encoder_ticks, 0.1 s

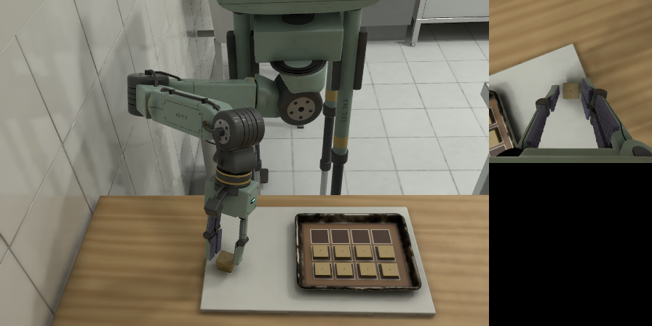R joints 81 99 -65 123 91 -96 -115, 656 -148 55, 35 -13 -93, -37 -93 0, 39. Torso joints 508. Camera 1178 -46 772, -73 -7 -68, -5 100 -6
2973,3177,1304,3451,3088,958,739,39,508

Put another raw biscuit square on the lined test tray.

2973,3177,1304,3451,3088,958,739,26,508
